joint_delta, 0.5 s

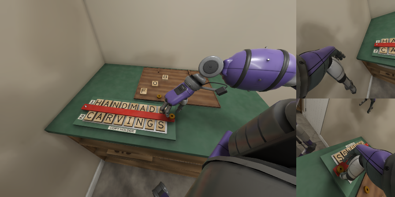R joints 117 112 -102 135 111 -56 -53, 279 -302 80, 0 0 -100, 41 91 0, 37, tips 14 21 125, 24 73 126, 6 73 125, -10 40 61. L joints 90 56 -30 132 66 -109 54, 445 222 247, 0 0 -100, -100 0 0, 96, tips 15 12 123, 21 -106 124, 4 -106 125, -13 -107 122. Torso joints 416. Base. Head -40 47. Camera 152 -51 446, 52 -44 -73, -64 -76 0

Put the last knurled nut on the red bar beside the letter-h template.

R493370526324540508508502t500499500i500501500m500501500r500501504
